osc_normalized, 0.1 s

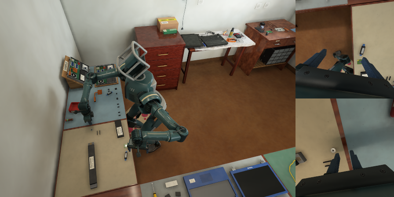R 496 7 57, -1 0 -100, -27 -96 0, 32. L 265 459 142, -1 0 -100, 83 -56 -1, 110. Base. Camera 434 920 1228, -31 -59 -75, -88 47 0

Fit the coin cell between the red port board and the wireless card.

[0.029, 0.062, -0.053, 0.000, 0.000, 0.000, 0.42, 0.000, 0.000, 0.000, 0.000, 0.000, 0.000, -1.00, 0.000, 0.000, 0.000]
